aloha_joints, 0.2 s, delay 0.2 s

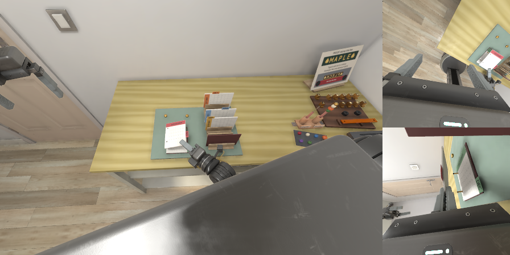R joints -16 24 -47 125 26 -17 -100, 397 -90 881, 89 42 -17, -7 -24 -97, 3. L joints 132 31 -123 100 -75 33 153, 526 277 1161, 0 0 -100, 0 -100 0, 110. Torso joints 773. Base. Head -20 57. Camera 116 -24 1455, 51 -19 -84, -34 -94 0
[2.298, 0.537, -2.151, 1.746, -1.303, 0.571, 2.675, 1.00, -0.277, 0.413, -0.812, 2.174, 0.451, -0.301, -1.745, 0.03, 0.773, 0.000, 0.000, 0.000, -0.351, 1.002]

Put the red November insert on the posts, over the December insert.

[2.298, 0.537, -2.151, 1.746, -1.303, 0.571, 2.675, 1.00, -0.277, 0.414, -0.813, 2.150, 0.447, -0.281, -1.734, 0.00, 0.773, 0.000, 0.000, 0.000, -0.351, 1.002]
